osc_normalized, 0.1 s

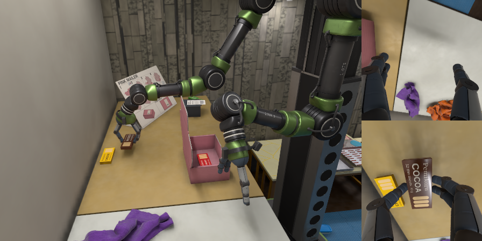R 715 -259 66, -1 0 -100, -96 28 1, 46, tips 0 -36 145, 12 27 146, -12 26 146. L 442 266 142, 0 0 -100, 0 100 0, 126, tips 0 75 146, 12 -74 146, -12 -74 147. Base. Camera 748 792 643, -24 -87 -43, -96 29 -4

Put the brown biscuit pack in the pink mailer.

[-0.107, -0.034, 0.085, -0.010, 0.004, -0.045, 0.51, 0.000, 0.000, 0.000, 0.000, 0.000, 0.000, 0.000, 0.000, 0.000, 0.000, 0.000, 0.000, 0.000, 0.000, 0.000, -1.00, 0.000, 0.000, 0.000, 0.000, 0.000, 0.000, 0.000, 0.000, 0.000, 0.000, 0.000, 0.000]
